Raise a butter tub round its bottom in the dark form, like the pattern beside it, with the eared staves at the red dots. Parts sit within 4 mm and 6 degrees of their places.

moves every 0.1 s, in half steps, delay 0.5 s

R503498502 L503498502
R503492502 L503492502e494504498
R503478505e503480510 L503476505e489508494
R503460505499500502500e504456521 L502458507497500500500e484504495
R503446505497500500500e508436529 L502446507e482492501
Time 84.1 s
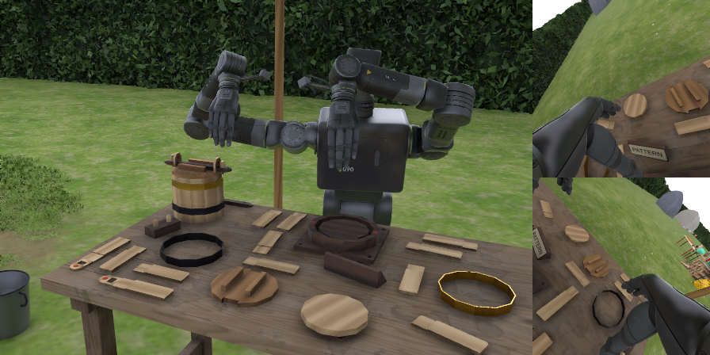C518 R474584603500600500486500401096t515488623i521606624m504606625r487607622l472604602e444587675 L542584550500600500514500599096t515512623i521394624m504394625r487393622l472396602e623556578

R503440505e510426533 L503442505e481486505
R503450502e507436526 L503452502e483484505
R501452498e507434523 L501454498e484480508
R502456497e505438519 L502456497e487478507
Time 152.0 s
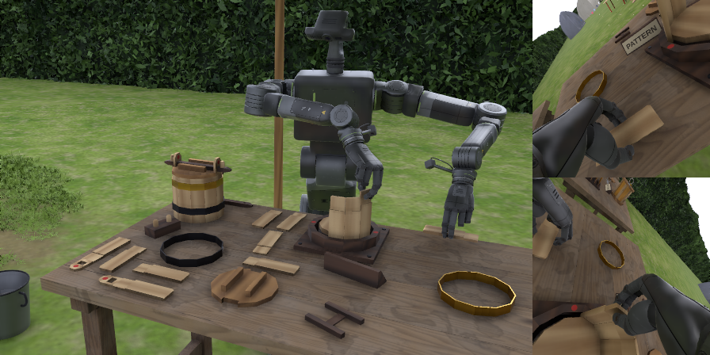C518 R569618578490598486559495419004t514538624i524556625m506557625r490543556l478542551e494565649 L634649588500600500543500590038t515480624i524427625m507427625r490460559l479460553e688584673

R498516503500502500500 L470470509486508482500r499499499
R496522502t500505498i499498499m500498499 L453458514479512471500
R496518502t501500500i500499500m500499500 L442452516476512469500
R498508503t500499500i500501500m500501500 L434454517476512469500e482502471
Rt500499500i500502500m500502500 L428456520478512470500e474506462
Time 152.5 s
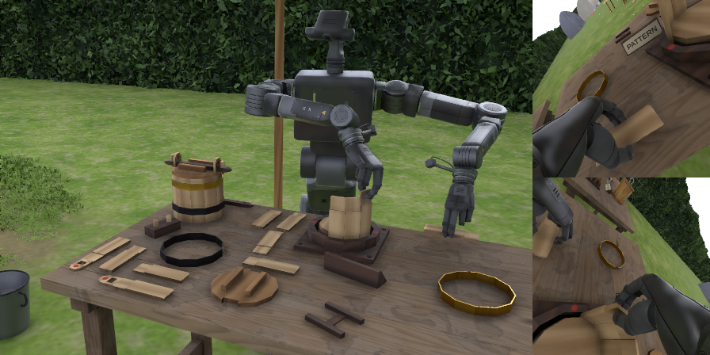C518 R569618578490598486559495419004t514538624i524556625m506557625r490543556l478542551e494565649 L633648588501600499544501590038t515480624i524427625m507427625r490459557l478458551e688584673

Rt500498500i500503500m500503500 L421454522477514471500e467508454
R499500502t500497500i500503500m500503500 L416456523477514471500
R499482502t500493500i500506500m500506500r500500503l500499502 L409454522475514470500
R499454502r500499504l500498505 L406454520477514471500
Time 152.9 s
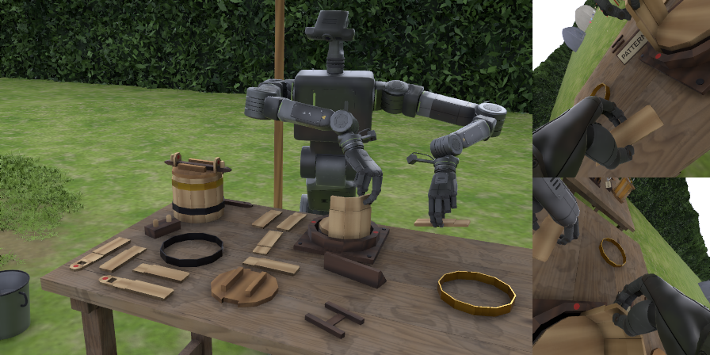C518 R569622578489598486558495419006t515536625i524557625m506557625r490543556l478542551e495567649 L623640590521596483552504585038t515480624i524427625m507427625r490458556l478458551e686584669

R489432507504502495500r500497504l500499504 L400450521477516471500
R473420515508502483500t501499500r500498505 L399452522477518471500e410502430
R456418521511504476500r500500504l500500502 L398450519477518471500e405492433
R449414523513506477500r500500504 L396450515477518471500
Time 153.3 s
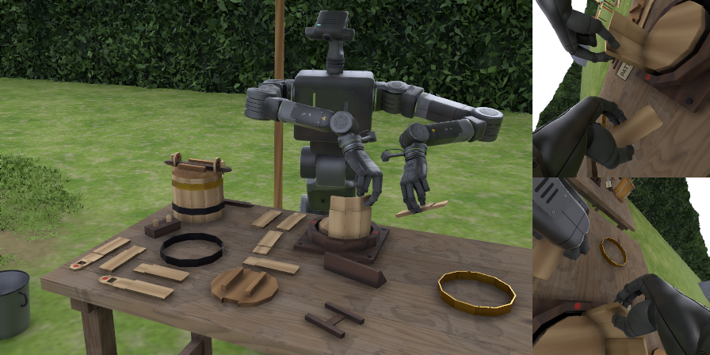C518 R569622578489598486558495419014t514533625i524561625m506561625r490542557l478541552e495567649 L607630593538585464561506579038t515480624i524427625m507427625r490458556l478458551e677587657

R447416525514506478500 L398448514477518471500
R451414523515506481500r500500502l501500502 L402448512478518473500
R448414520515506484500 L403448510478518473500e397468463
R450412519517506485500 L407448508479520471500
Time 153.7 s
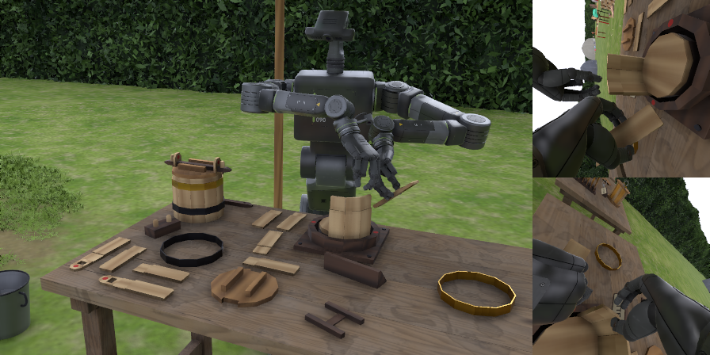C518 R566609579496599490557494418021t515529624i524564625m506565625r490540562l478540556e491563650 L589621596547571448570505571038t515480624i524427625m507427625r490458556l478458551e664588646

R448416515520508485500l500499501 L414450506479520471500
R450418512522510484500 L422452505481520472500
R454430510525510487500e498472509 L431458504481522472500
R461452510530508488500e506476505 L439462506482522471500
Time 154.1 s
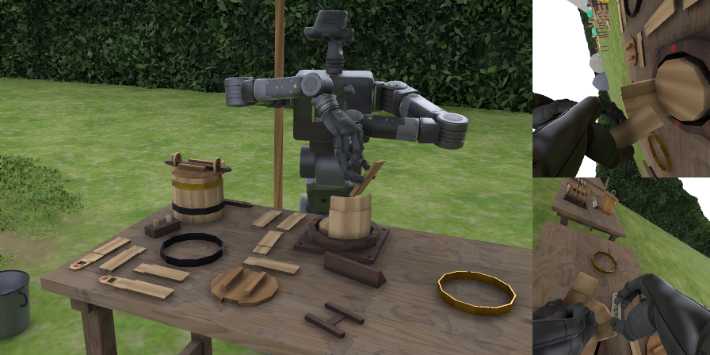C518 R554589585512599501551495414021t515529624i524564625m506565625r490540566l479540558e477557655 L566609597552549430580500560038t515480624i524427625m507427625r490458556l478458551e637584633

R474476510525506491500e506490499 L458474505487516477500e463468499
L482486504494508488500
R500492503
hold
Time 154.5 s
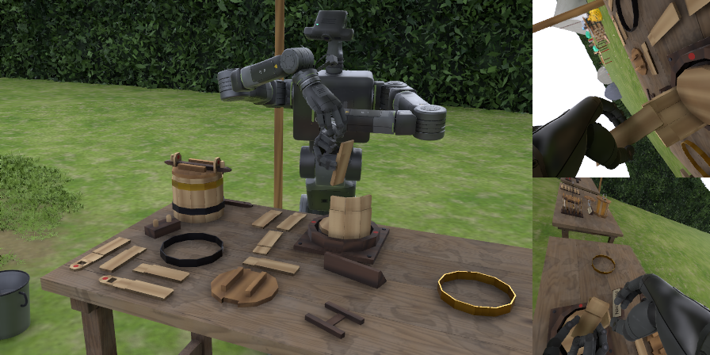C518 R545574587522597513546502411021t515529624i524564625m506565625r490540566l478539559e474554657 L551600597550530419586491550038t515480624i524427625m507427625r490458556l478458551e624578630

hold
hold
hold
hold
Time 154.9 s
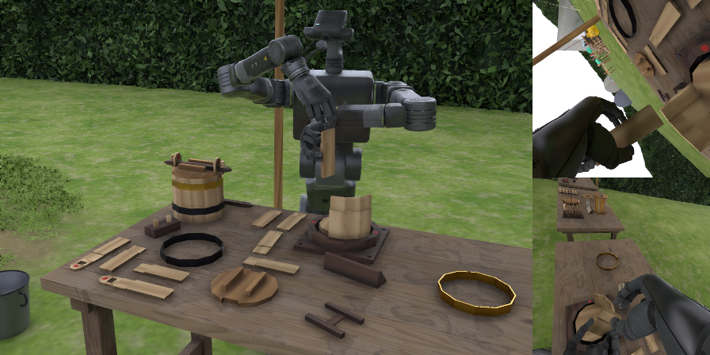C518 R540569589528593525543511411021t515529624i524564625m506565625r490540566l478539559e474550658 L543594597545517412589483543038t515480624i524427625m507427625r490458556l478458551e616571629

R503498502 L503498502
L504498501
hold
hold
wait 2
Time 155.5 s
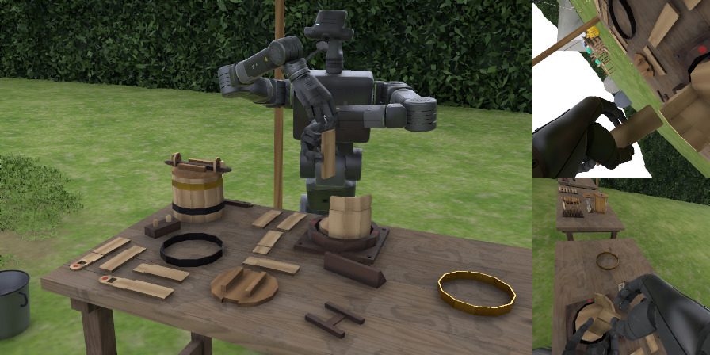C518 R541570589527593525543511411021t515529624i524564625m506565625r490540566l478539559e474550658 L543595597545517412589483542038t515480624i524427625m507427625r490458556l478458551e617571629

B500502498
B500508494
B500518487
B501528480
R513498500 B501536474
B501543469
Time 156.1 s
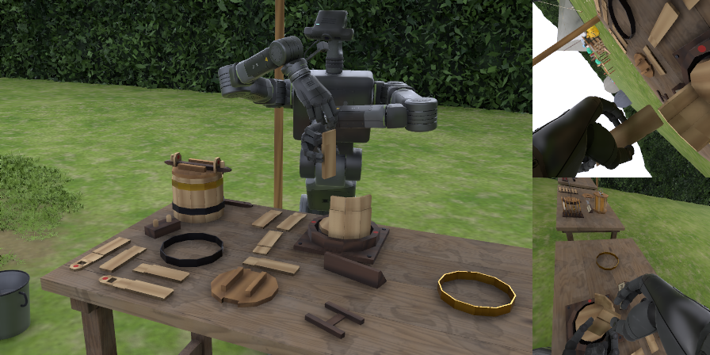C518 R541570589527593525543511411021t515529624i524564625m506565625r490540566l478539559e475550658 L543595597545517412589483542038t515480624i524427625m507427625r490458556l478458551e617572629

B501550464
B502556459
B503560456
B503562454
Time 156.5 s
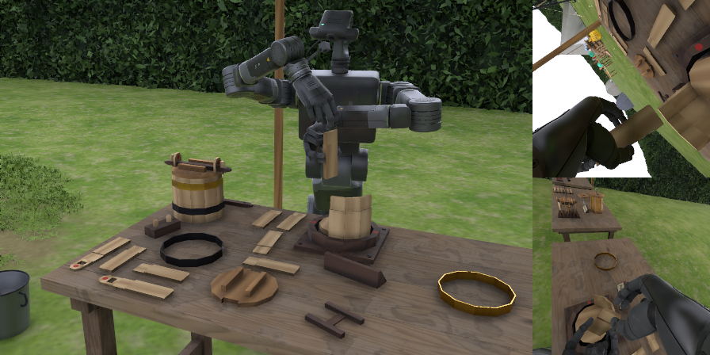C518 R544570588529593523538511408021t515529624i524564625m506565625r490540566l478539559e482550660 L547595596540517410591483537038t515480624i524427625m507427625r490458556l478458551e623572624

B503564453
B503565453
B503565453
B502562454
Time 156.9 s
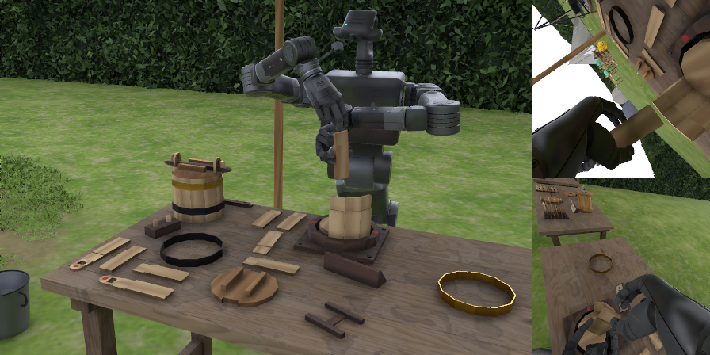C518 R549570586531593520528511405021t515529624i524564625m506565625r490540566l478539559e493550664 L553595594531517406595483528038t515480624i524427625m507427625r490458556l478458551e630572615

B502558457
B502552462
B502545467
B501540471
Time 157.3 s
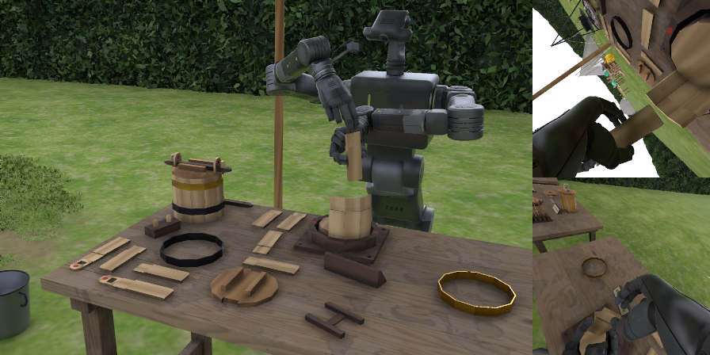C518 R558570582534593515513511401021t515529624i524564625m506565625r490540566l478539559e516551668 L563595589515517403598483512038t515480624i524427625m507427625r490458556l478458551e643572596

B501531477
B500522483
B500513490
hold
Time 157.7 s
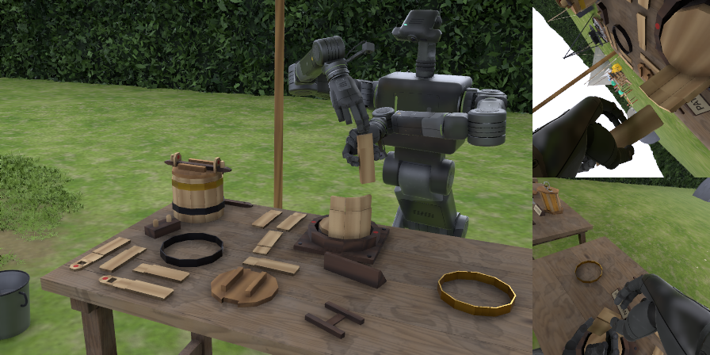C518 R564570578535593512502511401021t515529624i524564625m506565625r490540566l478539559e529551669 L569595585505518402599483502038t515480624i524427625m507427625r490458556l478458551e648572585

hold
hold
hold
hold
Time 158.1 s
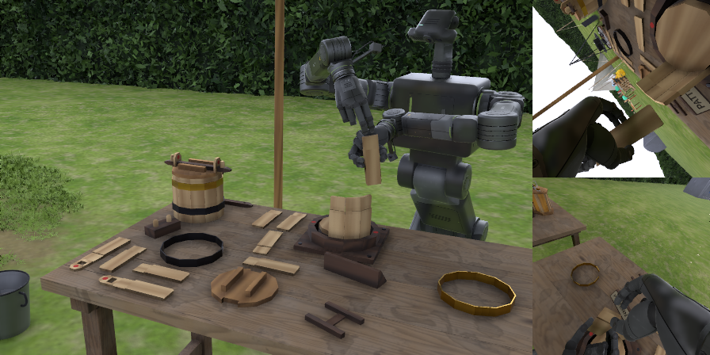C518 R566570576536593509496512401021t515529624i524564625m506565625r490540566l478539559e540551669 L572595582498518402598483495038t515480624i524427625m507427625r490458556l478458551e652572576

R513520500500498500500
R519542502501496498500t500503500i500498500m500498500
R516546505t500505500i500496500m500495500
R512530504t500505500
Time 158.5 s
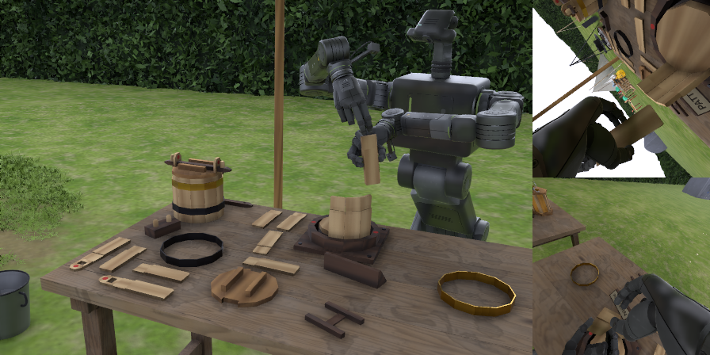C518 R565570577536593509496511401021t515529624i524564625m506565625r490540566l478539559e540551669 L571595583498517402598483495038t515480624i524427625m507427625r490458556l478458551e652572576

R508516503t500505500i500496500m500495500
R506506502t500505500i500496500m500495500 Lt499490498m500506498r500499499
Rt500505500i500496500m500495500
Rt500505500i500496500m500495500
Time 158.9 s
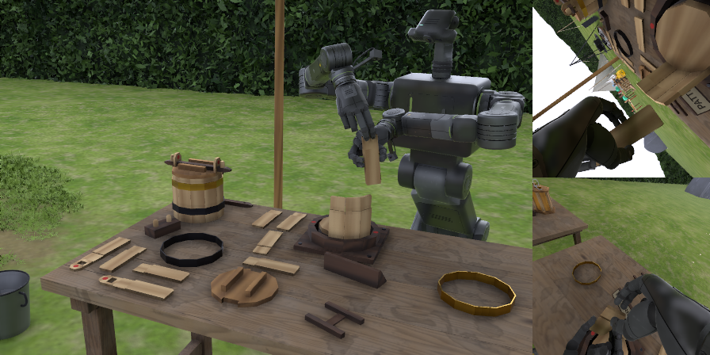C518 R568576576536593510498512401018t515530624i524563625m506564625r490540566l478539559e539553669 L572595582498517402598483495038t515480624i524427625m507427625r490458556l478458551e652572576

Rt500500499i500495500m500501500
Rt500505499i500499500m500498499
Rt500510497i499498499m499496498r500500498l501500499
Rt501514496i499497498m499494498r500500497l501500497 Lt500492499i500504500m499504499
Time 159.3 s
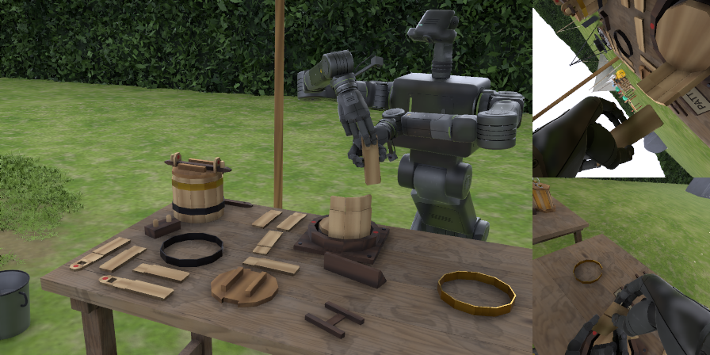C518 R569579577536593510498512401007t515536625i524558625m506558625r490540566l478539559e538556670 L572595583498517402598483495038t515480624i524427625m507427625r490457556l478458551e652572576

Rt501512496i499495498 Lt500497500i500501500m500501500
Rt501512496i499494498m500493497r500500497l501500497 Lt500501500i500499500m500499500
Rr500500497 Lt500501500i500499500
Rl501501498 Lt500502500i500498500m500498500
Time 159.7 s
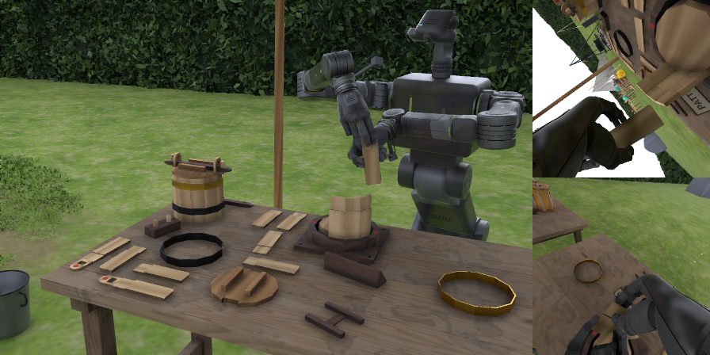C518 R569579577536593510498512401005t515537625i524557626m506557626r490540565l479539559e538556670 L572595583498517402598483495038t515481624i524427625m507427625r490457556l478458551e652572576

Rr500500497l500500498 Lt500502500i500497500m500498500
Lt500505500i500494500m500494500r500501501l500501501
Rr500501497l500500498 Lr500501502
Li500496500r500502506l500501504
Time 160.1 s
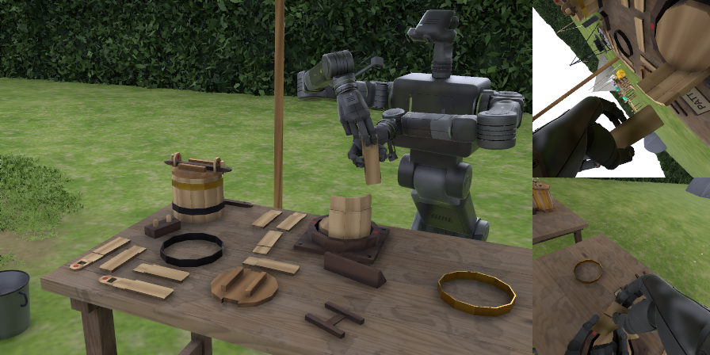C518 R569579577536593510498512401004t515538625i524557625m506556626r490540561l479539556e538556670 L572595583498517402598483495041t515482624i524426625m507426625r490457556l478458551e652572576

Lr500501504l501503505
Rr499501499l500501499 Lm499499500l501502506
Lr500502503
R500500503 L501498506r500502503l500499503
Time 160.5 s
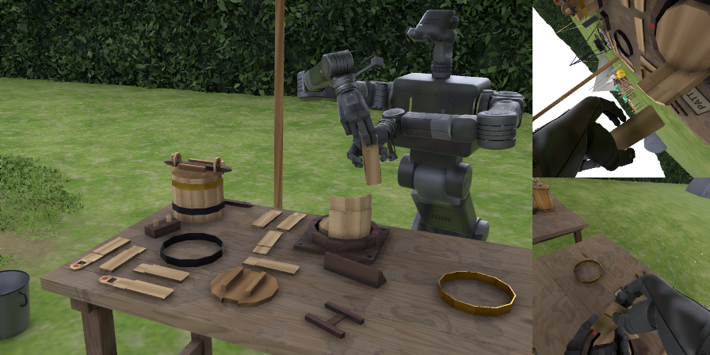C518 R569579577536593510498512401004t515538625i524557625m507556626r490540559l479539553e538556670 L572595583498517402598483495051t515486624i524421625m507420625r490458557l478459551e652572576

R491508505499502502500r500501499l500501499 L503494525r500501503l500500502
R477518513496504502500 L507490543
R457530532493504502500 L520494536504502501500r500499501
R440538550490502503500e456530569 L532500515509502502500r500499501
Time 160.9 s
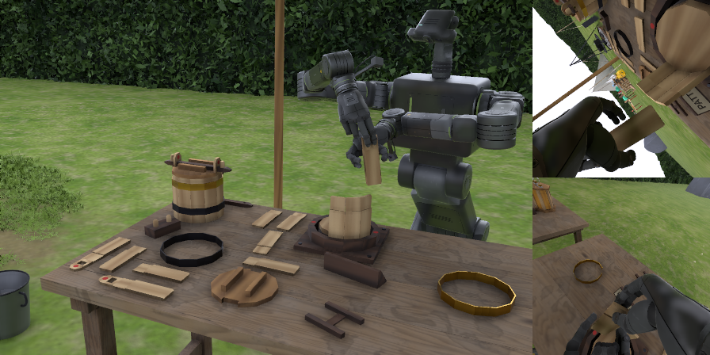C518 R569579577536593510498512401004t515538625i524557625m507556626r490542557l479540552e538556670 L572595583498517402598483495054t515488624i524419625m506419625r490460562l479461557e652572576

R439542564491500505500 L538502494512500501500r500499501
R450544573491498505500 L535500484513498503500
R467544581492496507500 L520496485513494503500r500500501
R480544586492494507500 L506492489513492503500
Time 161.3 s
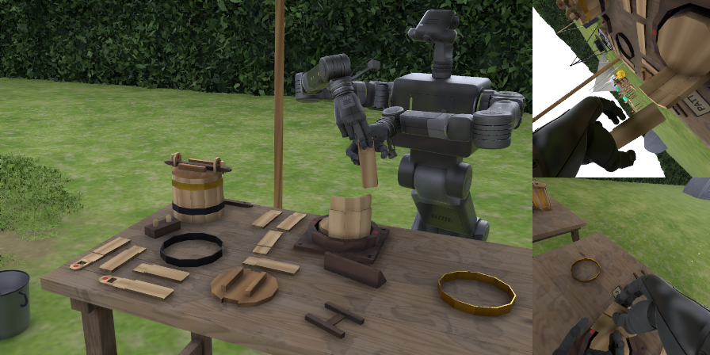C518 R565582578536593508496510401004t515538625i524557625m507556626r490542556l478541551e536557672 L573594588498518402598483495054t515488624i524419625m506419625r490461564l478461559e649572577

R499544588493490509500
R512544588491488511500e484520594 L500494500503498500500
R524542580492484514500
R526538571492484517500
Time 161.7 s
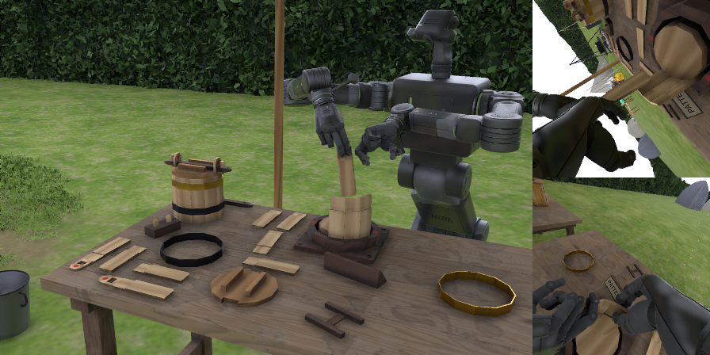C518 R553592591533594501496503400004t515538625i524557625m507556626r490542556l478541551e527564688 L579595587498526403599485494054t515488624i524419625m506419625r490460565l478461559e655573574

R521522542494488511500
hold
R503500500
hold
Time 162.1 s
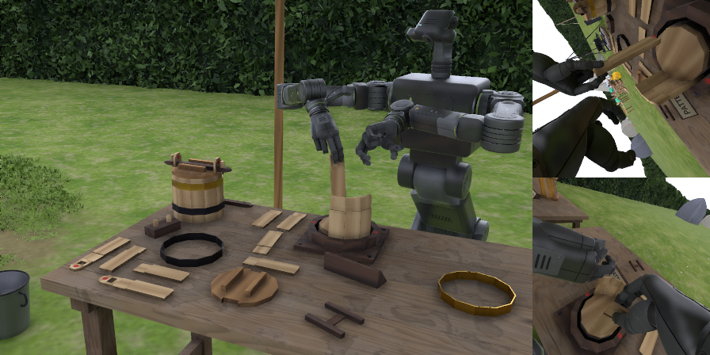C518 R553602612524597497504496400004t515538625i524557625m507556626r490542556l478541551e521571712 L579594586501531405599486496054t515488624i524419625m506419625r490460566l478461559e655573574

L503498500
R502502501499500502500
R502514501492498504500
R501522498489496504500
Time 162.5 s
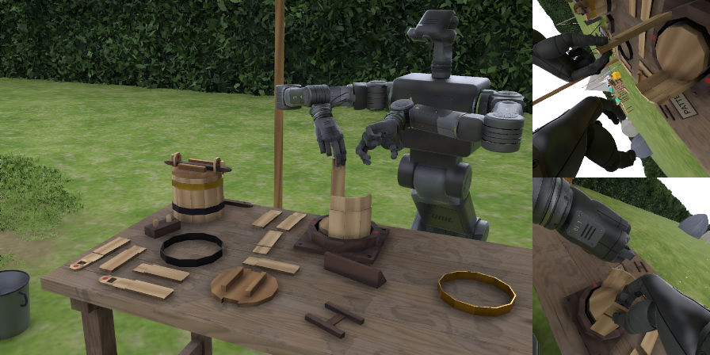C518 R555606617520598495510493401004t515538625i524557625m507556626r490542556l478541551e521572717 L579594586501531405599486496054t515488624i524419625m506419625r490460566l478461559e655573574

R502520494
R503516490497500500500
R504514488
R504514488
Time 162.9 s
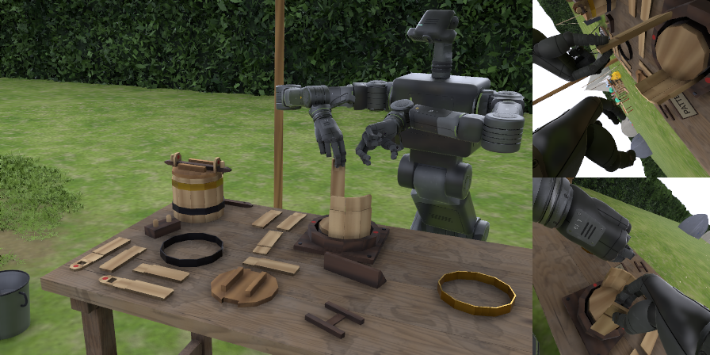C518 R555607617519598493511491401004t515538625i524557625m507556626r490542556l478541551e521573718 L579594586501531405599486496054t515488624i524419625m506419625r490460566l478461559e655573574

R504514488
R505514491
R504516495
R502514497
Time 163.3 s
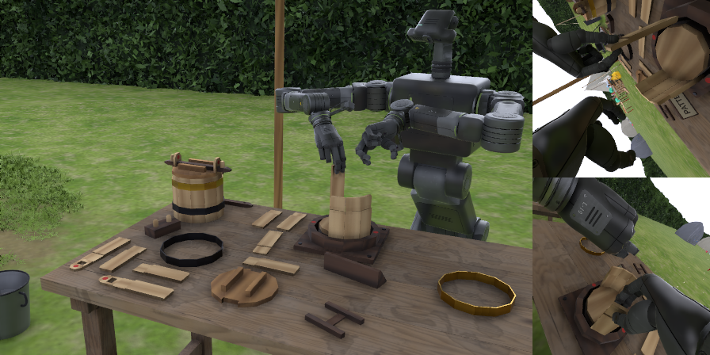C518 R554612615518598490512488401004t515538625i524557625m507556626r490542556l478541551e521576718 L579594586501531405599486496054t515488624i524419625m506419625r490460566l478461559e655573574

R502512497504500501500
R504508495507500501500
R505504494507500501500t502511496i498494498r500501500
R504500495504500501500
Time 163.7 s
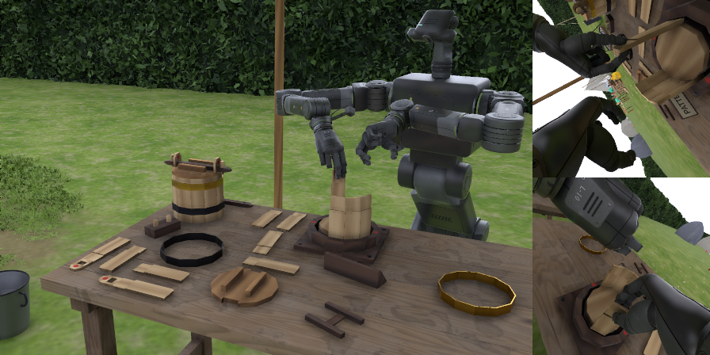C518 R555615613518598490512488401004t515538625i524557625m507556626r490542556l478541551e521577716 L579594586501531405599486496054t515488624i524419625m506419625r490460566l478461559e655573574

hold
R503498500502500501500
hold
hold
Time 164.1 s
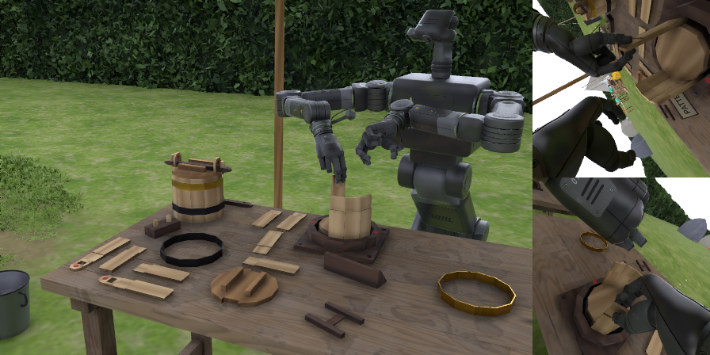C518 R555618612518598494512492401004t515538625i524557625m507556626r490542556l478541551e521578714 L579594586501531405599486496054t515488624i524419625m506419625r490460566l478461559e655573574

R503510500
R503522500499498502500t501509497i500496498m499495498
R503522500t500503499i500499499m500498499
R502514501t500499500i500501500m500501500
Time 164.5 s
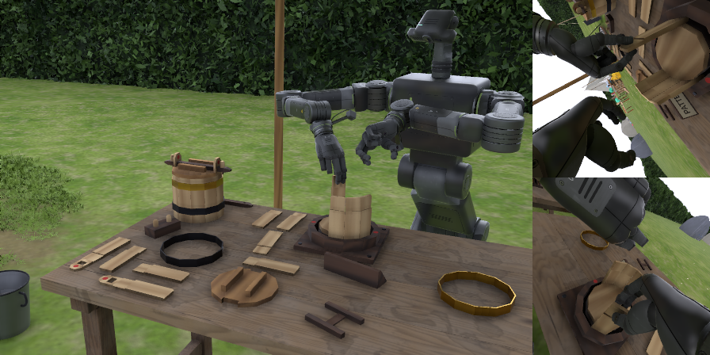C518 R555618612518598495512493401004t516538625i523556625m507556625r490543556l478541551e521577713 L579594586501531405599486496054t515488624i524419625m506419625r490460566l478461559e655573574

Rt500499500i499501500m500502500
Rt500498500i500502500m500502500
Rt500498500i500503500m500503500
R503494500t500495500i500506500m500506500r500499501l500499501
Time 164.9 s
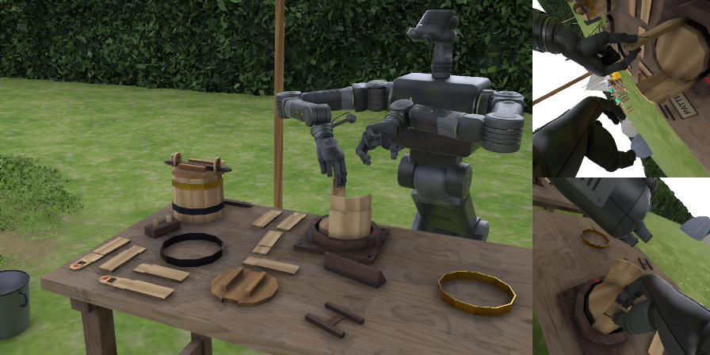C518 R555621612517598495513493401004t515537625i524557625m506556625r490543556l478541551e521579713 L579594586501531405599486496054t515488624i524419625m506419625r490460566l478461559e655573574

R503472500t500494500m500507500r500500503l501498503
R502448501500502500500i500504500m500505500r500498506l501498505e498474499
R495446503502516501500r500499503e498468503
R487460507503530500500i501501500r500497504
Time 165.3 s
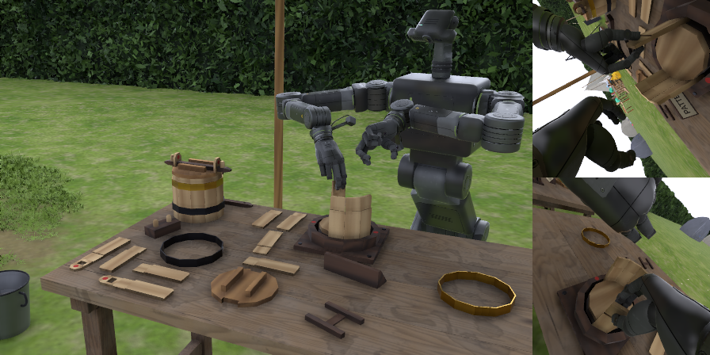C518 R555622612517598495513493401009t515535625i523559625m506558626r490543556l478541551e521579713 L579594586501531405599486496054t515488624i524419625m506419625r490460566l478461559e655573574

R481476511504536501500r500498503l500500502
R477480510504538501500t500498500i500502500m500502500r500499503
R473484512504540501500t500492500i500507500m500507500r500500502l500500502
R471488511504540501500t500487500i500513500m500512500l500500502
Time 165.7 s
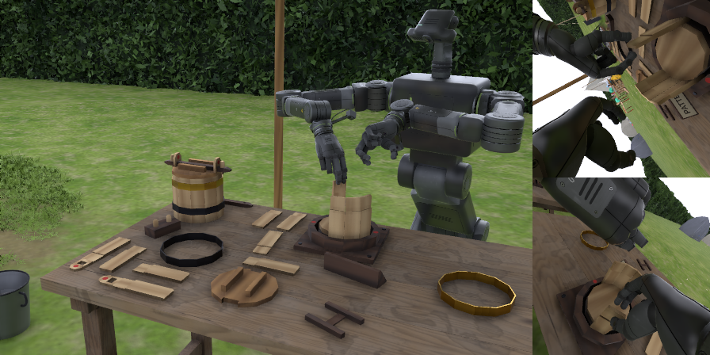C518 R554614612517598495508493401021t515529625i523565625m506565626r490541561l479539555e521575713 L579594586501531405599486496054t515488624i524419625m506419625r490460566l478461559e655573574

R469494511505538504500t500486500i500514500m500514500r500501502
R467498512505540504500
R465502516504540501500
R463506514504540501500
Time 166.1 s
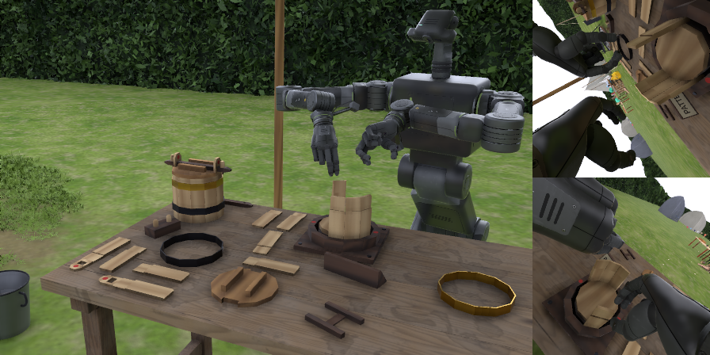C518 R550611614515599493485496401023t515528625i524566625m506566626r490540564l479539557e521573715 L579594586501531405599486496054t515488624i524419625m506419625r490460566l478461559e655573574

R462510516504538501500e501494498
R462514516506540502500e499494502
R459516516506540502500
R459520516504540501500
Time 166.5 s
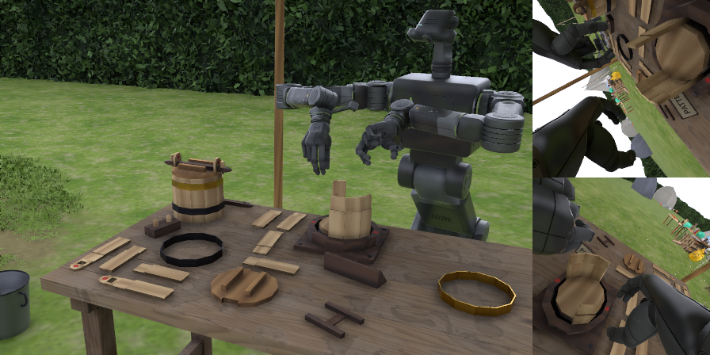C518 R541610616512599492454499411053t515513625i524581625m506581626r490540566l478539559e521571716 L579594586501531405599486496054t515488624i524419625m506419625r490460566l478461559e655573574

R459524516503538502500
R461526518503538502500
R461528518504540501500
R461528518504540501500
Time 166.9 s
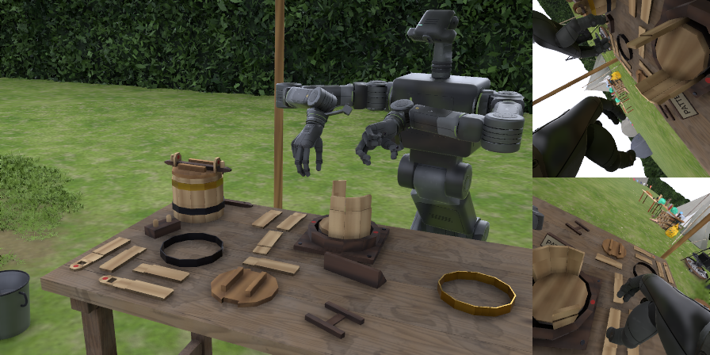C518 R532614619509599493431501428054t515513625i524581625m506582626r490540566l478539559e521571716 L579594586501531405599486496054t515488624i524419625m506419625r490460566l478461559e655573574

R462530516506538502500
R462534516506540502500
R462534516504540501500e501508483
R465534516503540502500e502508481
